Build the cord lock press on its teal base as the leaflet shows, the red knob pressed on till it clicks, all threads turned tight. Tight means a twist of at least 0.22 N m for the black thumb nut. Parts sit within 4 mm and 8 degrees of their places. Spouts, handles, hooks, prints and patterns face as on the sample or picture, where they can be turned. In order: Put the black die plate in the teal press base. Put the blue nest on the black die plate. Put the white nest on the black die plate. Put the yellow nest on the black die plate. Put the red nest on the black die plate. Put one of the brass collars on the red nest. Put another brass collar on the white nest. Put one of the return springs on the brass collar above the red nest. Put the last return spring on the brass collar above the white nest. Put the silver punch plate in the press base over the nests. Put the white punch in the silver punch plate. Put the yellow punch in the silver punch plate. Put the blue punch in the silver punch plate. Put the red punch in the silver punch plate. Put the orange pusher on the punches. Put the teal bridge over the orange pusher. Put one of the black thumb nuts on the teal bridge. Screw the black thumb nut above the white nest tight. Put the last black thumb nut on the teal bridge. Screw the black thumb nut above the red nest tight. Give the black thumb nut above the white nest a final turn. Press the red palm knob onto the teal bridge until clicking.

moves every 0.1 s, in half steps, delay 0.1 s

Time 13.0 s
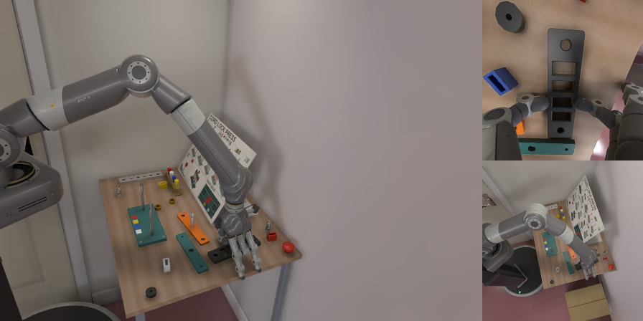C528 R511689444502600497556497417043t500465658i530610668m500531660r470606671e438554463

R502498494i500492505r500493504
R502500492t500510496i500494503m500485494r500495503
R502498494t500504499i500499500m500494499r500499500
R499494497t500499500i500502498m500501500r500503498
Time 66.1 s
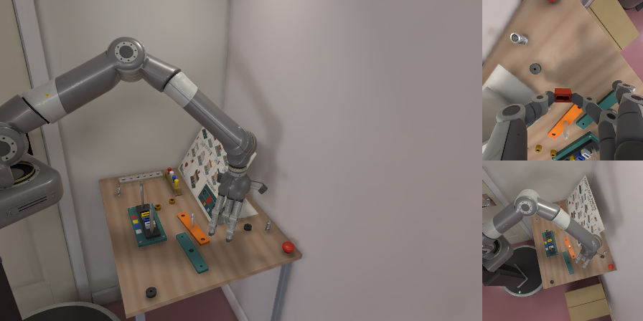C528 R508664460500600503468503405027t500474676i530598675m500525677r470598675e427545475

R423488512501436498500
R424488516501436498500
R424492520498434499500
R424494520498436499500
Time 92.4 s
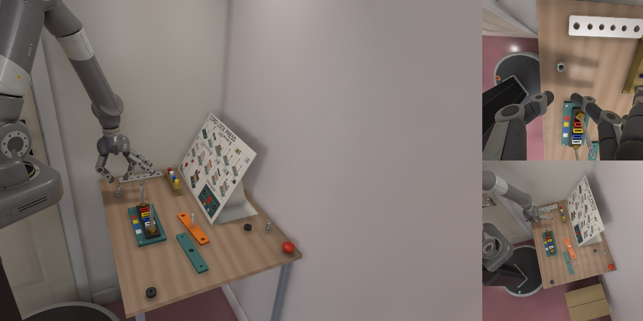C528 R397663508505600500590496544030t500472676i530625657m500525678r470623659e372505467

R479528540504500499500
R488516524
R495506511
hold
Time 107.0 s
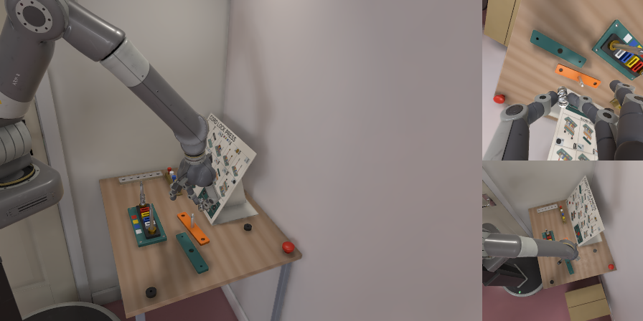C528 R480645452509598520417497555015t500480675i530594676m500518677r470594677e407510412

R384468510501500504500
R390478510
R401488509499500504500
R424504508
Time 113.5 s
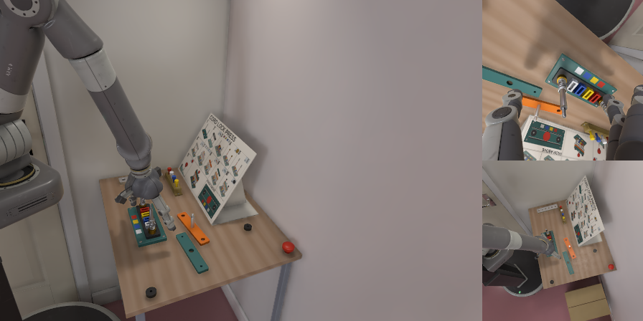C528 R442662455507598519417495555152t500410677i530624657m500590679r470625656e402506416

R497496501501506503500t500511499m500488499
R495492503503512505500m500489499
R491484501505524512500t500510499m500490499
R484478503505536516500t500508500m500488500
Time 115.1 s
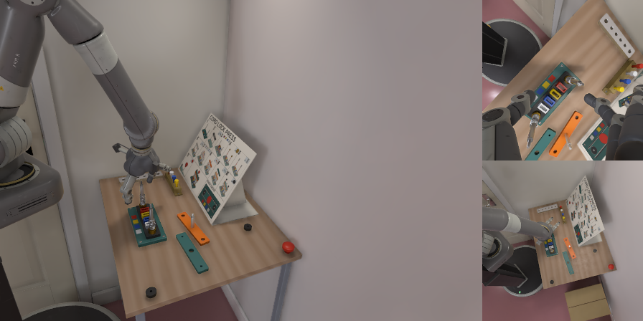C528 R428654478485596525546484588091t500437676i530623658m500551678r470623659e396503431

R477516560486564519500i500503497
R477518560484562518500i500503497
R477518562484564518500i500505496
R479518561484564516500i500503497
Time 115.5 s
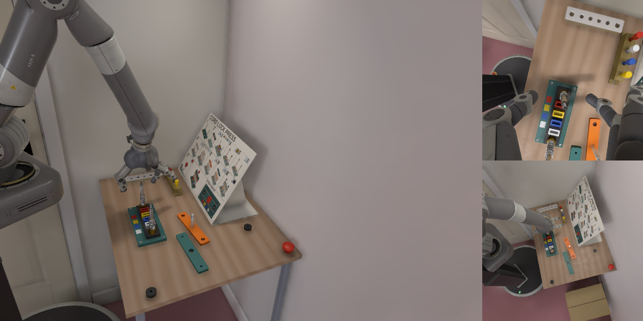C528 R423657491482596522583502556090t500442676i530621661m500555678r470625657e398505443

R479518560484564516500
R477518560484564516500i500504496
R477518560483564516500
R477518560483564516500i500505496
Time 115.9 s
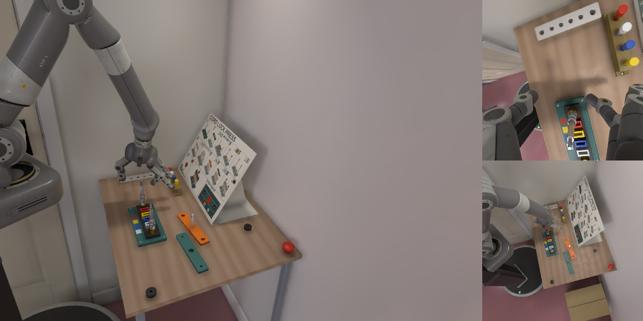C528 R418662505480596519598519509090t500442676i530620661m500555678r470625657e398509456

R477518560483564514500i500505496
R478518558481564513500
R479518554481564513500i500501499
R480518552481564513500i500501499
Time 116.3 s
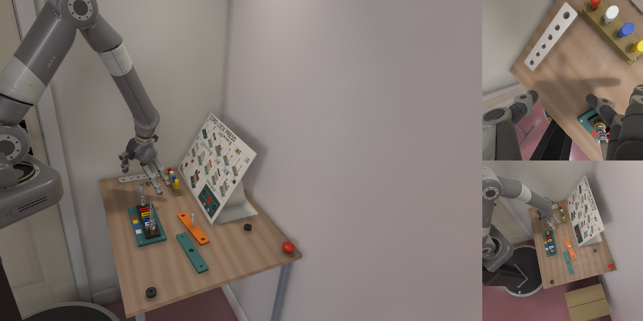C528 R413666518477596516587527459090t500442676i530624658m500555678r470625657e394514471

R481516548481564513500
R480516544480562511500i500502498
R479516542480562511500
R478516537480564511500
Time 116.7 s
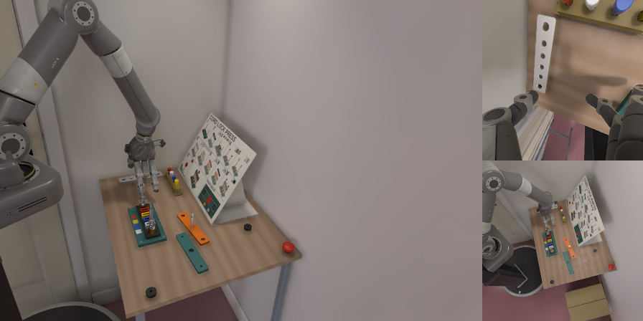C528 R408670528475596512554525420090t500442676i530623659m500555678r470625657e389519483

R481516534478564510500
R481516534478564510500
R481516534479562508500i500503497
R482514532479558508500
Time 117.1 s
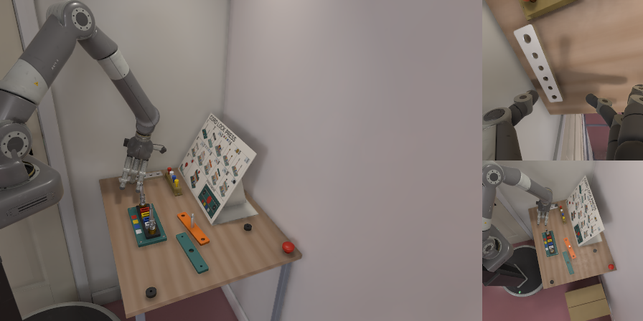C528 R404673536472596509507512401090t500442676i530623659m500555678r470625657e382525493

R483512526481550507500
R487510521486542504500
R491508514491528503500
R495504509493516502500
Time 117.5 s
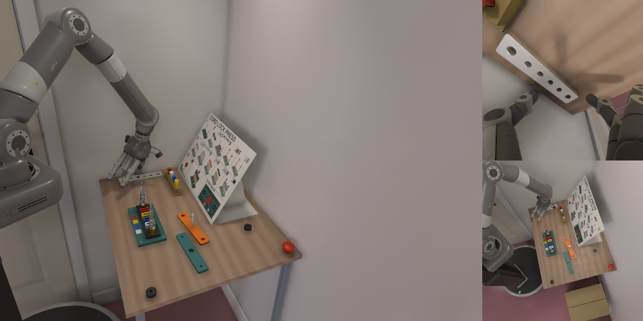C528 R400676542471595507468497405090t500442676i530622659m500555678r470625657e375531500

R499502504
R499500502500502500500
hold
hold
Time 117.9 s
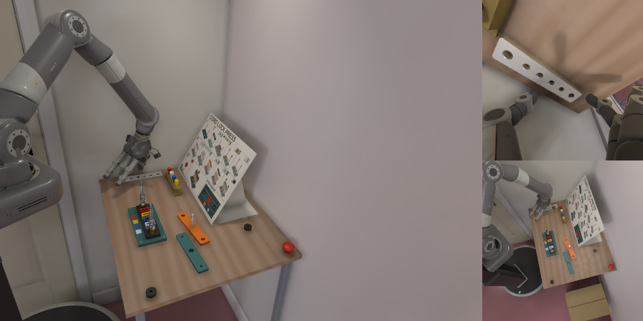C528 R399677544470595506461493408090t500442676i530622659m500555678r470625657e374532501

R499510502
R497520503
R497528501
R499528496
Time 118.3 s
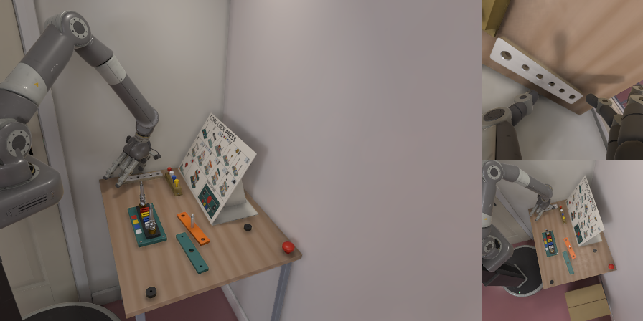C528 R399679544470595506461494408090t500442676i530622659m500555678r470625657e374534502

R504518487
R507506477
R506502473
R506500473
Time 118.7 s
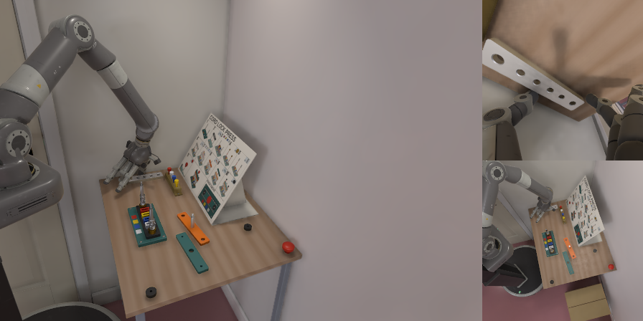C528 R400683541470595506461494408090t500442676i530622659m500555678r470625657e376535503

R508500475
R508500473
R506500473t500501500
R506498475t500499500i500502498m500496500
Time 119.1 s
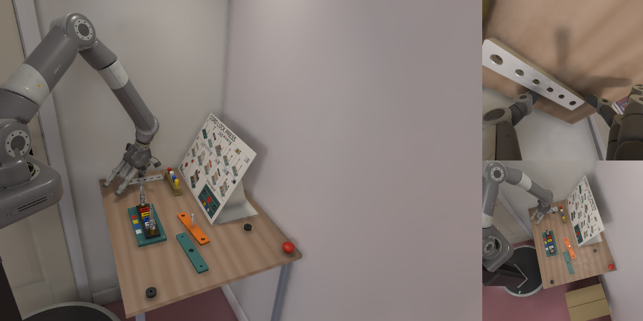C528 R401683536470595506461494408090t500442676i530622659m500555678r470625657e378534501

R505490483m500488494
R505480491501498498500m500488494
R503476499502490494500m500491493
R503480505502482492500m500494493
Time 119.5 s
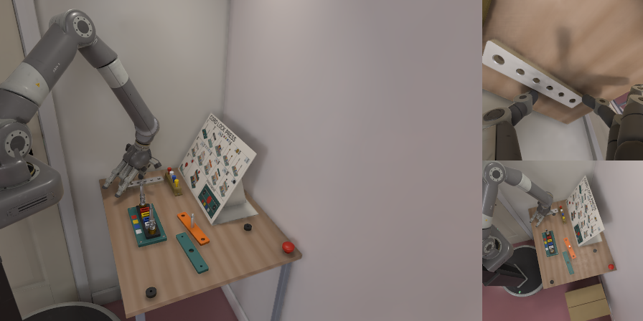C528 R403681532471595507461494408080t500441676i530621660m500544673r470625657e378531499

R506490508505478491500m500495493
R508498507505474491500m500496493
R507500504504472489500t500504500m500498501r500499501
R506500506504472489500t500503500m500499497r500501500
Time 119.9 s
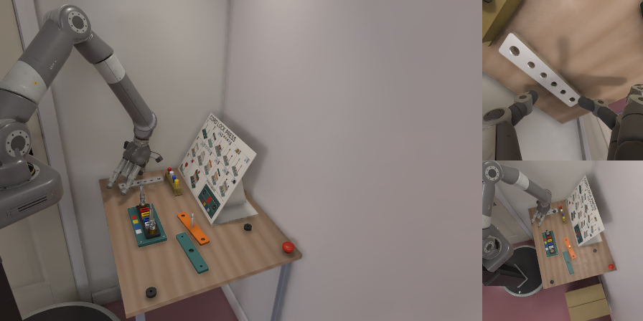C528 R404678533476597505477500403072t500441676i530621660m500537665r470625657e376529498

R506500506502474488500t500511498
R509500505501474490500t500512494
R509500505501472490500t500512491r500499501
R509502505501472490500t500509491
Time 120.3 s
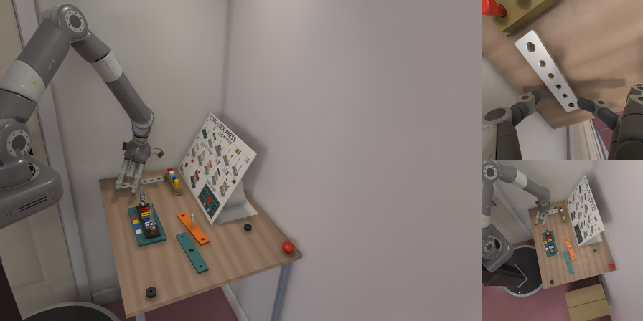C528 R406678534483599503498502400062t500450674i530621660m500536662r470625657e374528498

R506504506501472490500t500506491
R506504506501472490500t500504493
R508504507501472490500t500503497m500499500
R506504506499474489500t500501503i500501499m500494499r500498501
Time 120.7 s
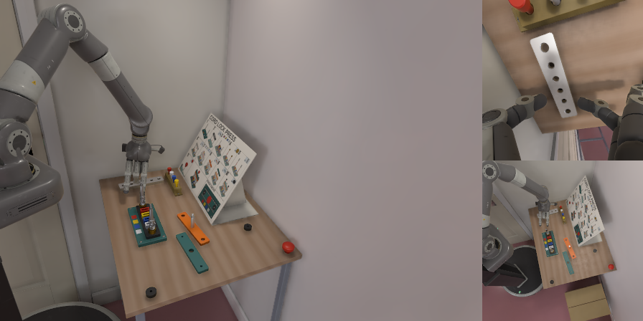C528 R408679535491600501520503402051t500461663i530621660m500536662r470624657e372528499

R508504507499474489500t500499500i500503497m500500501r500500499
R506502508499474491500t500499499i500505496m500502500r500501499
R505502506498478493500t500500497
R504502501500486494500i500504497
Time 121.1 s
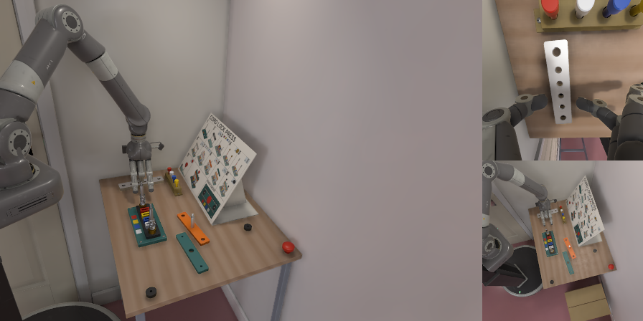C528 R409680537498600499540500408049t500462662i530621660m500534662r470624657e370529500

R502502501501494496500i500501499
R500500500500498500500
hold
hold
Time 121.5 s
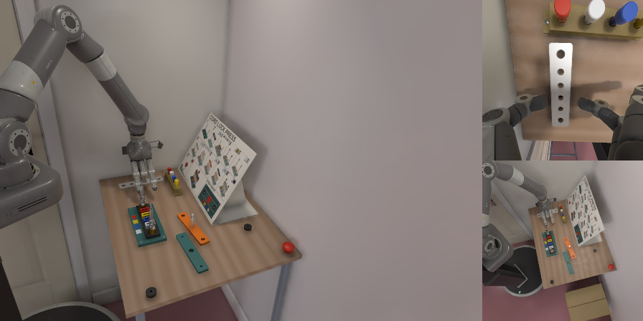C528 R410680537500600499546499411051t500462660i530624658m500536662r470625657e369529500

R501510503500498500500t500501498m500498498
R503520505500494500500t500502499i500501499m500496499r500499501
R503530505t500501498i500502498m500499498r500500499
R501536504500496500500i500503497m500500499r500500499
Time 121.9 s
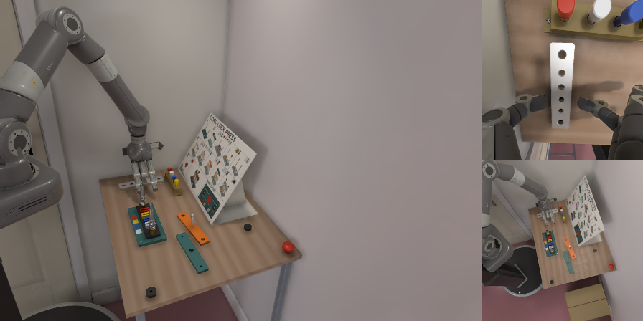C528 R410682538500600498548499412048t500463659i530623659m500535661r470625657e370531501

R499530504r500501499
R500522500t500503500i500503498m500496500
R501512498t500510500m500490500
R501506498t500502500i500501499m500495499r500498502
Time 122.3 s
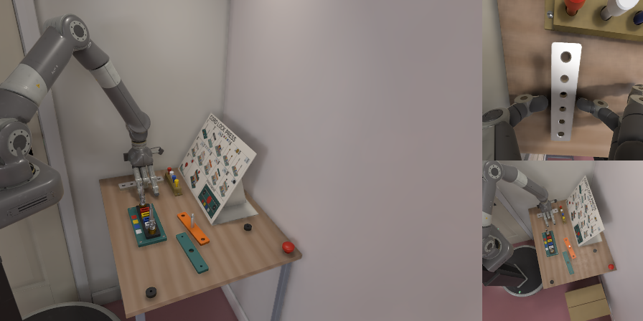C528 R410689539500600498549498413047t500464658i530623659m500534660r470625656e372536504

Rt500508498i500495504m500488496r500493506
Rt500510496i500493506m500483492r500493506
R500502500t500512496i500492506m500482492r500492506
Rt500513495i500492506m500482492r500492506
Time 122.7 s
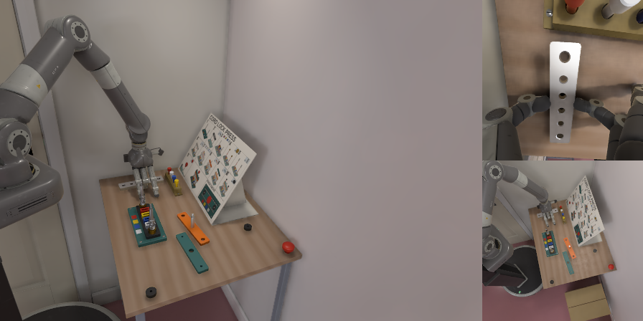C528 R410689538500600499550499413036t500468657i530620661m500527659r470620661e372536504

Rt500513496i500492506r500492506
Ri500492506r500492505
Ri500492505r500492505
Ri500492505r500492505
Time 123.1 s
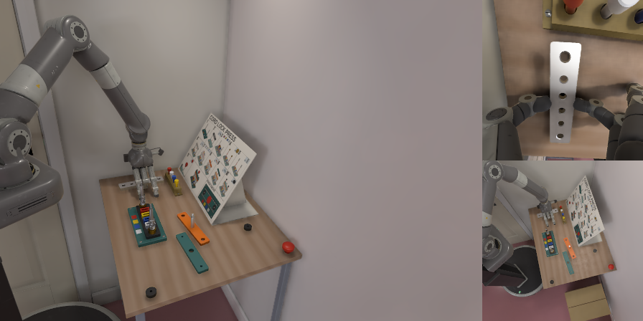C528 R410689538501600498549498413035t500469657i530616664m500527659r470615665e371536505

R499502502502500501500t500512495i500492505r500492505
R499494502
R497480501i500492505r500492505
R500458494504496501500i500492505r500492505
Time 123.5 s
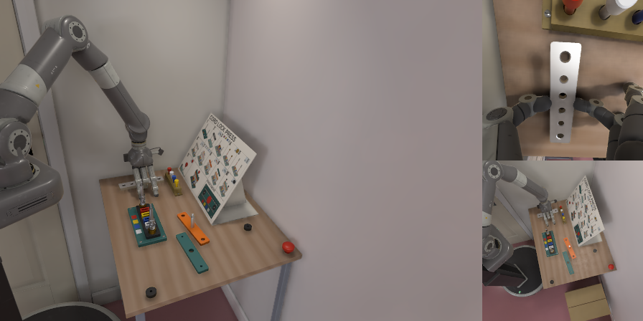C528 R410689538502600497549497413035t500469658i530611667m500527659r470610667e370536505

R503438482502488501500i500492505r500492504e507448458
R511422459501474503500i500492504r500492504e512434441
R516416436499460502500i500492504r500493504e513426426
R519420420497448501500
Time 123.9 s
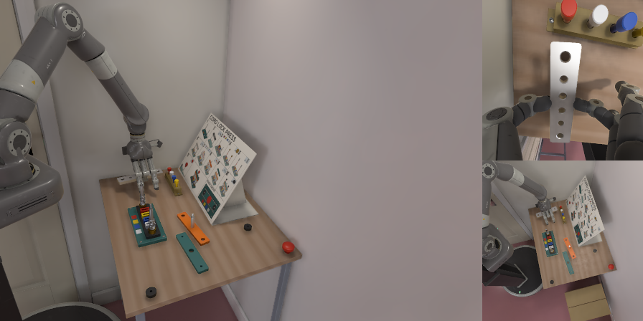C528 R411677534501600499558498419035t500469658i530601673m500527659r470600673e371525496

R519424412497442501500i500496502r500496502
R523428407497438501500
R523432405497436501500
R528438404496436501500
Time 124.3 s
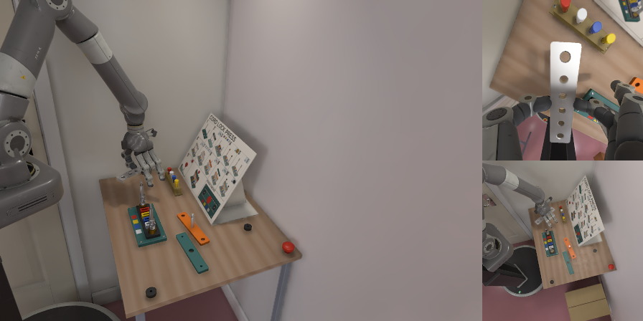C528 R416660515502600499587498450035t500469658i530595676m500527659r470595676e374510476

R534446404496436501500
R541458402497436501500
R546470399499436502500
R549480404499438502500
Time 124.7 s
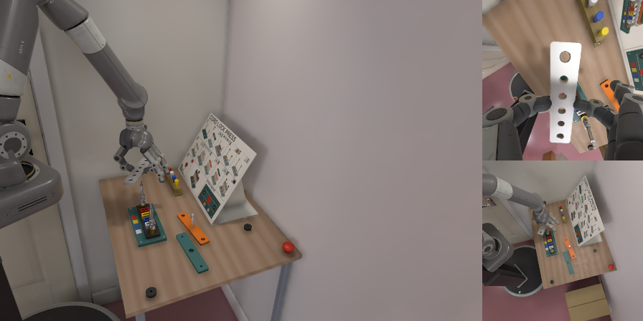C528 R423648494502600499600498497035t500469658i530595676m500527659r470594676e375501456

R546490414499444502500
R535510434499456502500
R525524453498468499500
R514528475498484499500
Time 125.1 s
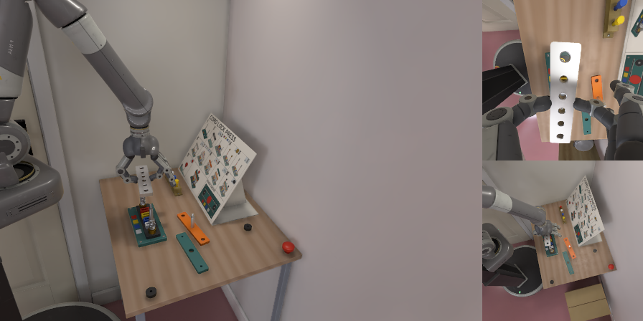C528 R432647475501600501593499538035t500469658i530595676m500527659r470594676e379499447

R505522491
R501512498
hold
hold
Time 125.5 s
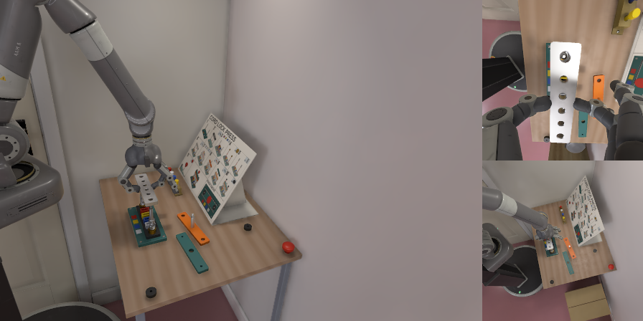C528 R434652472501600500590499545035t500469658i530595676m500527659r470594676e383501449

hold
R498498499500498500500
R498502499498498499500
R498504499
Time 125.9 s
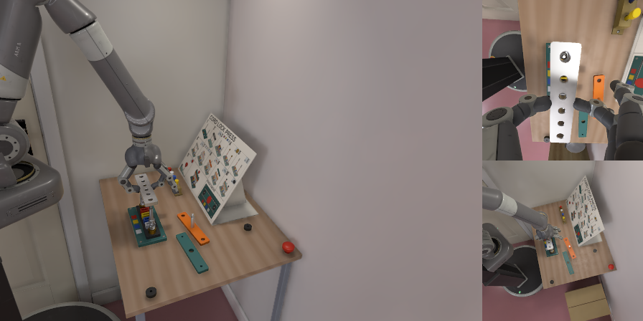C528 R434652472501600500589499545035t500469658i530595676m500527659r470594676e383501449

R500506500
R501508498499500502500
R501508498
R500508500
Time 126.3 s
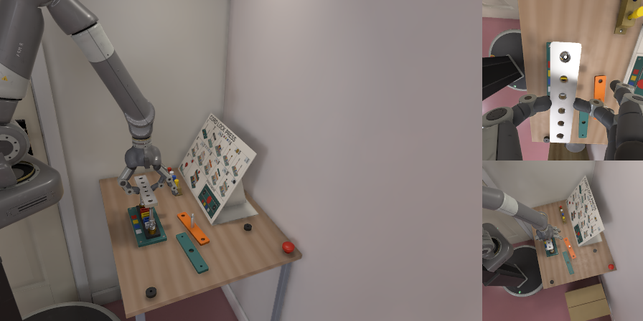C528 R434654472501600499589500545035t500469658i530595676m500527659r470594676e384501451

R499508502
R499508502
R500508500
R500508500
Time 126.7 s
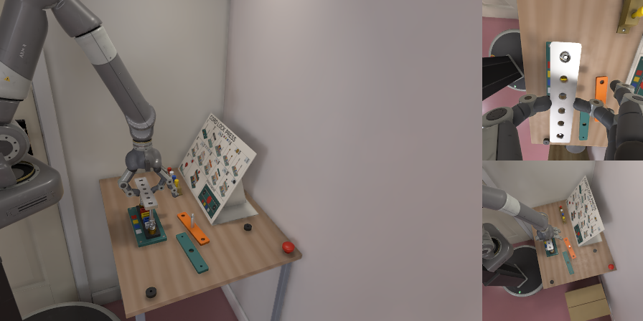C528 R434656472500600499589500545035t500469658i530595676m500527659r470594676e386502452

R500508500
R500508500
R500508500
R500506500
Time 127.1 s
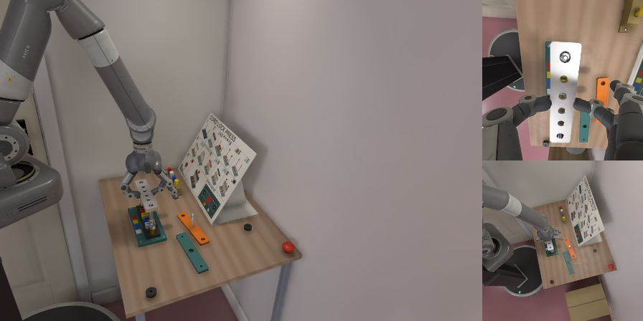C528 R434658472500600499589500545035t500469658i530595676m500527659r470594676e388503453

R500502500
hold
hold
R500508500
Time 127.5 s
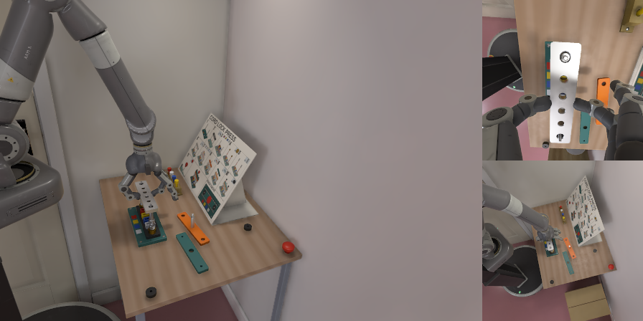C528 R434659472500600499589500545035t500469658i530595676m500527659r470594676e389504454

R500518500
R500528500
R500532500
R498526499
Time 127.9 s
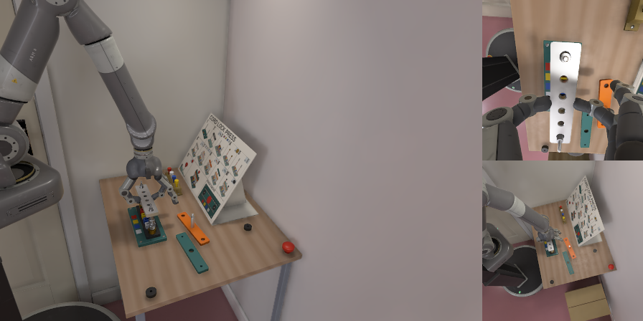C528 R434664472500600498589500545035t500469658i530595676m500527659r470594676e392506456

R500518500t500509496m500486495
R500512500t500503499m500495499
R500506500t500499500m500501500
Rt500498500m500501499
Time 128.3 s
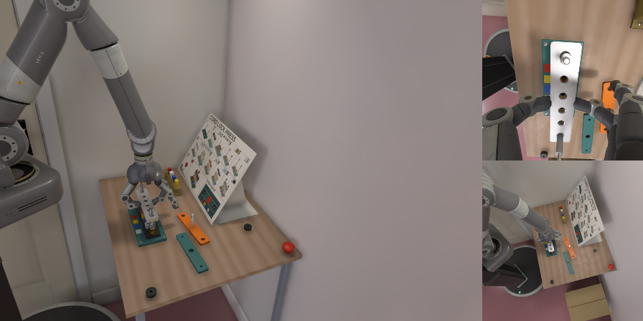C528 R434668472500600499589500545036t500469658i530595676m500528660r470594676e396509458

Rt500497500m500502499
Rt500496500m500503499
Rt500494502i500515492m500506502r500514493
Rt500496502i500520489r500517491
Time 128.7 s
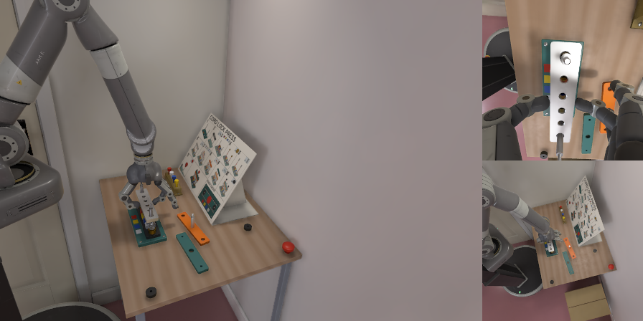C528 R434668472500600499589500545042t500466658i530595676m500531659r470595676e396509458

Ri500523486m500503502r500521488
R500498500i500515489r500517488
R500490500i500510492r500512490
R500478500t500504498i500506494m500496498r500507494
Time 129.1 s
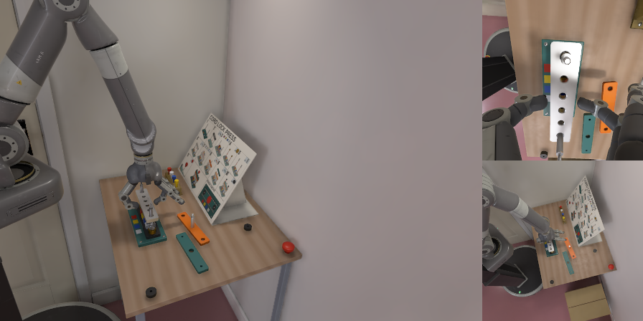C528 R434668472500600499589500545050t500462660i530620661m500535662r470619662e396509458

R501464504500494500500t500507499m500493499
R502454513500488500500t500503499i500499500m500495499r500505496
R504462526500474500500t500501499i500503497r500503497
R504476541499460502500t500506499m500495500
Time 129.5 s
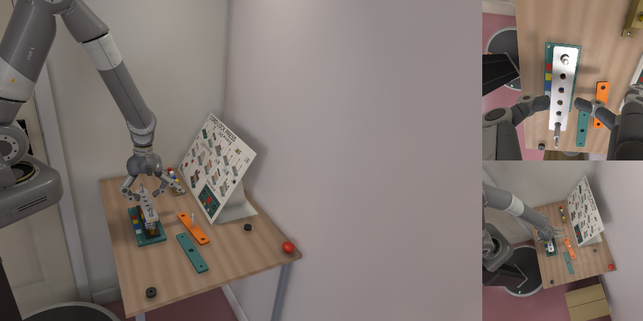C528 R434660474501600499586500552040t500467658i530619662m500530660r470624658e390505455

R506490554499448502500t500507498i500504496m500492497r500499501
R508500561499440502500t500504500i500505495m500497500r500501499
R508506563501438503500t500501500i500505496m500496499r500499501
R509508564501436503500t500505498i500502498m500491496r500496503
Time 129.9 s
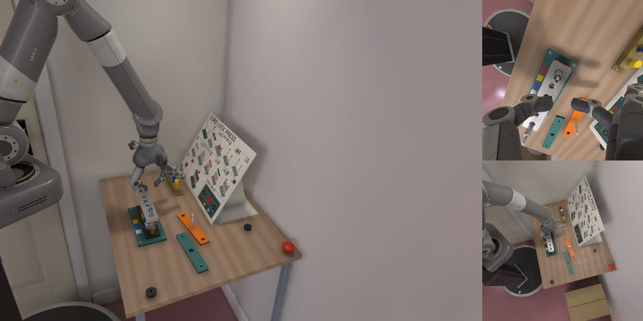C528 R435658486500600499558501582030t500472657i530619662m500525659r470624658e390505456

R508510563501436503500t500499500i500505495m500499500r500501498
R508512563502436501500t500504498i500502498m500494498r500501499
R506512563504436501500t500500501i500503497m500505503r500506494
R506512563503436503500t500500501
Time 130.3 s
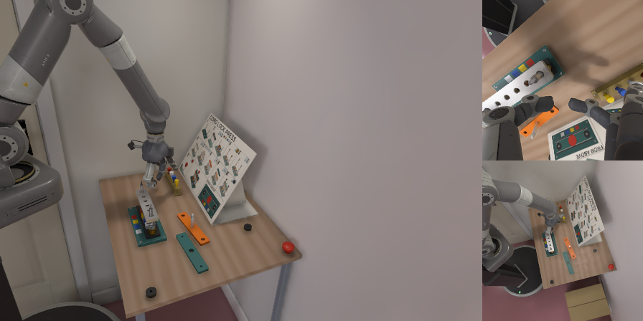C528 R437660500499600499511501599022t500474657i530619662m500519658r470619662e396510461

R506512561501438503500i500503497r500503497
R508512561502438501500i500504497
R506512563504436501500
R506512563504436501500m500501500r500503497
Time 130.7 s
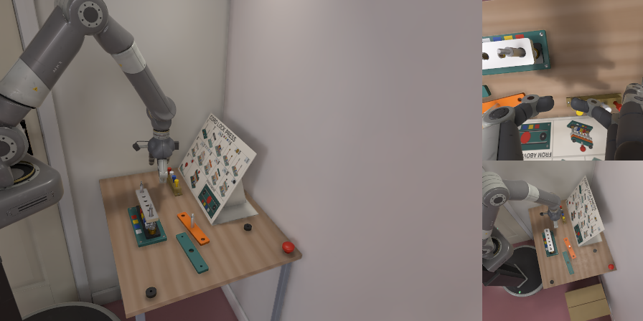C528 R438663514498600499463500593027t500473658i530617663m500524660r470617663e403515465

R506512561504436501500i500505496
R506512563504436501500i500505496
R506512563504438501500i500504496
R506512563504438501500r500506495
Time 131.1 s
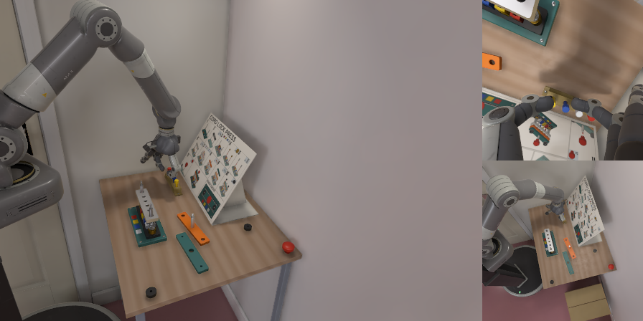C528 R440666528496600500423497564028t500473658i530623659m500525660r470615665e410522469

R506512561504438501500i500503497
R506510556504442499500i500503497
R504510547504450499500r500505496
R503508539502460501500r500505496
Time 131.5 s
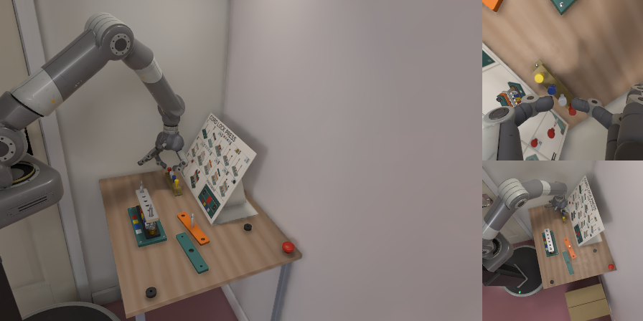C528 R441668541496600500403496524028t500473658i530621660m500525660r470618663e415530474

R502504526502474501500r500505496
R502502515502486501500i500503497r500504496
R500500506503494499500r500503497
hold
